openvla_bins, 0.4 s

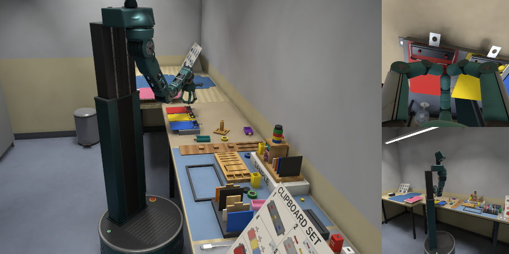R -15 -158 2068, -1 92 40, -16 39 -91, 7, tips 0 -13 137, 10 6 137, -10 6 137. Base. Camera 1569, 1 -92 -40

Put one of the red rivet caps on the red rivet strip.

127 141 133 127 126 129 0 128 128 128 128 128 128 128 128 128 128 128 128
